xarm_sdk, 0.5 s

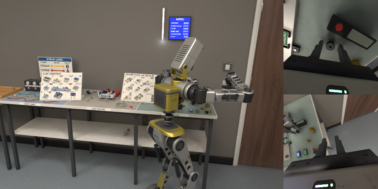R 560 -51 1081, 51 43 -75, 64 -76 0, 26. L 513 284 882, 1 0 -100, 88 -48 0, 47. Base. Camera -1035 -1195 1591, 51 81 -29, 85 -53 1
right.set_servo_cartesian([560.4, -51.3, 1081.2, -179.7, -41.7, 40.0])
right.set_gripper_position(199)
left.set_servo_cartesian([513.0, 284.4, 882.2, 179.8, -0.2, 61.3])
left.set_gripper_position(363)
base.move(0.0, 0.0, 0.0)

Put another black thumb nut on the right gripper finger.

right.set_servo_cartesian([560.3, -51.3, 1081.2, -179.7, -41.7, 40.0])
left.set_gripper_position(2)
base.move(-0.2, 0.1, 0.0)
